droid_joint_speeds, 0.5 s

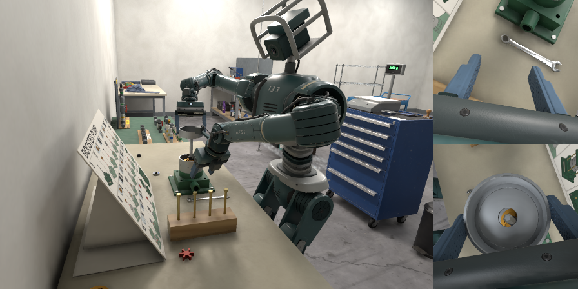R joints 113 69 -110 128 -64 54 146, 364 -147 247, 7 59 -80, 99 -11 0, 98. L joints 99 54 -114 129 84 -38 0, 374 80 155, 15 -56 -81, -96 -26 0, 62. Torso joints 432. Base. Camera 596 924 523, -29 -91 -29, -96 29 4

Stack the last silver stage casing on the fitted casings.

[-0.26, -0.02, -0.13, -0.01, -0.25, -0.24, -0.07, 0.20, 0.00, 0.00, 0.00, 0.00, 0.00, 0.00, 0.00, 0.44, 0.000, 0.000, 0.000, 0.000]
